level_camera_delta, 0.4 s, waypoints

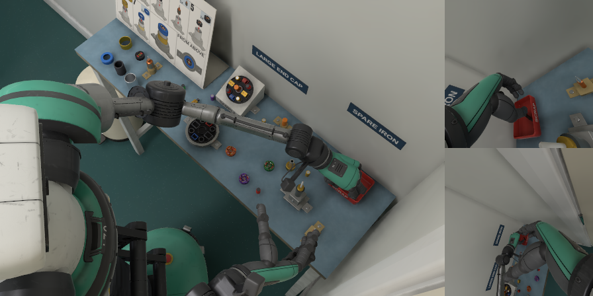R 96 788 203, 24 22 95, 84 44 -32, 96, tips 15 -12 123, 21 106 124, 4 106 125, -13 107 122, -28 104 102. L 282 1078 370, 29 96 5, -82 22 54, 27, tips 15 -25 125, 24 -68 125, 6 -68 125, -9 -40 65, -22 -40 59. Base. Camera 1166, -3 91 41, 100 3 0

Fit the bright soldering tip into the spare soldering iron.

R500500500 L426502404490489525499t500500500i500501500m500501500r500500500l500501500 B500500500
